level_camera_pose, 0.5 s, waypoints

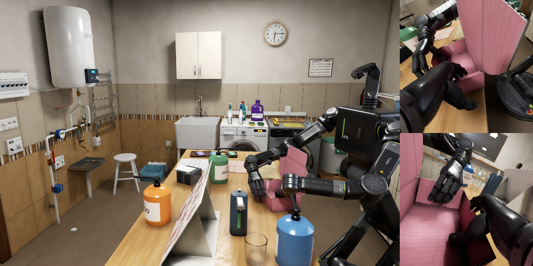R 324 643 1287, 22 86 -47, -21 -42 -88, 84, tips 30 -4 123, 21 95 125, 4 95 125, -13 96 121, -27 94 107. L 437 640 1192, 33 93 15, 21 9 -97, 78, tips 15 -1 124, 21 -93 125, 4 -94 125, -13 -95 122, -27 -93 108. Base. Camera 1537, 0 23 97, 100 1 0
R581661572522586453479458412084t500500500i500500500m500500500r500500500l500500500 L609660548533593515521509403078t500500500i500500500m500500500r500500500l500500500 B500500500

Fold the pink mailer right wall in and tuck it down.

R582665571521584451480454413081t484503501i500499500m500499500r500501500l500503499 L609661548536593510518503402078i500501501r499502500l500499500
